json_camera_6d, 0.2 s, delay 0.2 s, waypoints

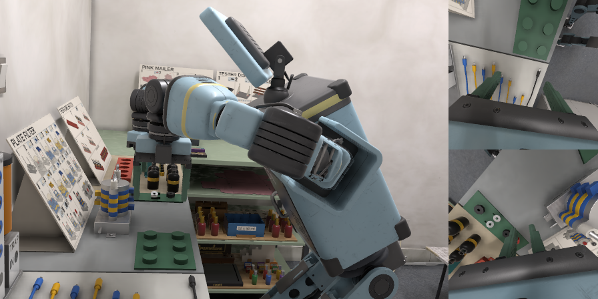R -255 60 1392, -9 97 20, -30 17 -94, 25. L -135 95 966, -9 98 20, 99 6 15, 88. Base. Camera 484, 9 -98 -20
{"right": {"position": [-0.255, 0.060, 1.392], "rotation": [0.948, 0.150, -0.281, -0.304, 0.165, -0.938], "gripper": 0.025}, "left": {"position": [-0.135, 0.095, 0.966], "rotation": [-0.139, -0.209, 0.968, 0.986, 0.057, 0.154], "gripper": 0.088}, "base": [0.000, 0.000, 0.000]}

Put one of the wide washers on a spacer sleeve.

{"right": {"position": [-0.227, 0.110, 1.473], "rotation": [0.851, 0.179, -0.494, -0.518, 0.129, -0.845], "gripper": 0.031}, "left": {"position": [-0.135, 0.095, 0.966], "rotation": [-0.142, -0.214, 0.967, 0.986, 0.054, 0.157], "gripper": 0.088}, "base": [0.000, 0.000, 0.000]}
